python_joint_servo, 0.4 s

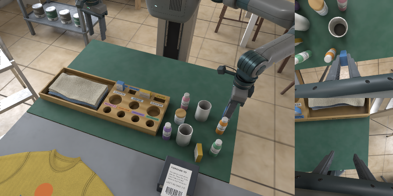R joints 97 57 -83 135 -78 97 -91, 428 -261 928, 0 0 -100, -18 -98 0, 66. L joints 97 63 -101 100 93 -85 -52, 584 435 844, 0 0 -100, -100 -3 0, 21. Torso joints 592. Camera 1239 329 1579, -61 -24 -76, -38 92 2
right.servo_j([1.695, 0.996, -1.446, 2.354, -1.364, 1.687, -1.590])
right.gripper.move(0.066)
left.servo_j([1.700, 1.103, -1.756, 1.744, 1.618, -1.490, -0.905])
left.gripper.move(0.021)
torso.move(0.592)

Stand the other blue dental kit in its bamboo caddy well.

left.servo_j([1.775, 1.099, -1.706, 1.732, 1.672, -1.602, -0.909])
left.gripper.move(0.018)
